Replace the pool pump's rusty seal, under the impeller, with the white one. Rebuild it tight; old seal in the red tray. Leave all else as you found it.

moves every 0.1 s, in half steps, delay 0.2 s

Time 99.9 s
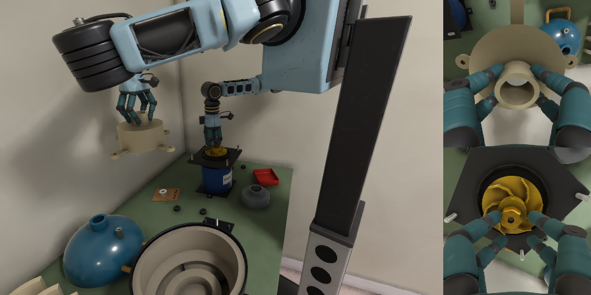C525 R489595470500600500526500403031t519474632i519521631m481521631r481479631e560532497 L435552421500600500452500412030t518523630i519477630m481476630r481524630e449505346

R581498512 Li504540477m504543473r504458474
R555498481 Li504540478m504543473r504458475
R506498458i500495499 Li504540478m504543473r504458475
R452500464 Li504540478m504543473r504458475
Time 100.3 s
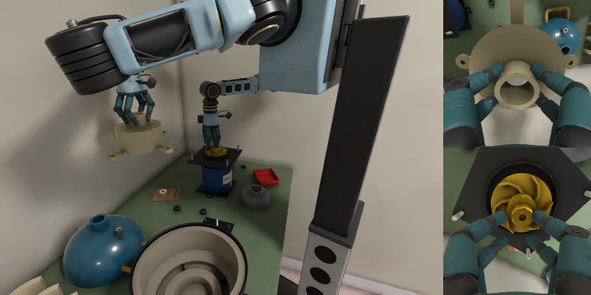C525 R491595473500600500526500403031t518479631i519526632m481521631r481479631e564532499 L434552420500600500452500412030t518523630i519477630m481476630r481524630e449505346

R425500487i500499500 Li504540478m504543473r504458475
R451498516 Li504540478m504543473r504458475
R501498539t499505499 Li504540478m504543473r504458475
R555496533 Li504540478m504543473r504458475
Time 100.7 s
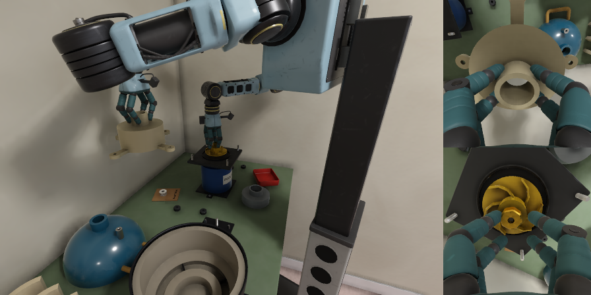C525 R489595470500600500526500403031t519474632i519521631m481521631r481479631e560532497 L435552421500600500452500412030t518523630i519477630m481476630r481524630e449505346

R581498512t500500499 Li504540478m504543473r504458475
R555498481i500497499 Li504540478m504543473r504458475
R506500458t500499500i500495499 Li504540478m504543473r504458475
R452500464i500498499 Li504540478m504543473r504458475
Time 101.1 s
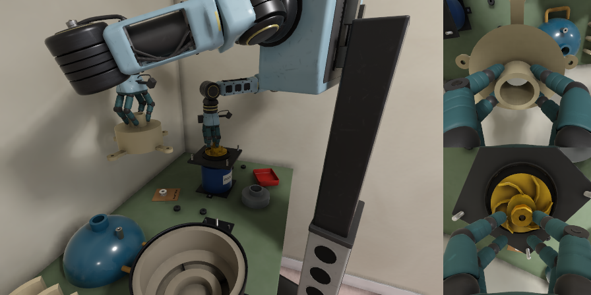C525 R491595473500600500526500403030t518479631i519525632m481521631r481479631e564532499 L434552420500600500452500412030t518523630i519477630m481476630r481524630e449505346

R425498487 Li504540478m504543473r504458474
R450498518 Li504540478m504543473r504458474
R501498539t500506499i500501500 Li504540478m504543473r504458474
R554498535t500502500 Li504540478m504543473r504458475
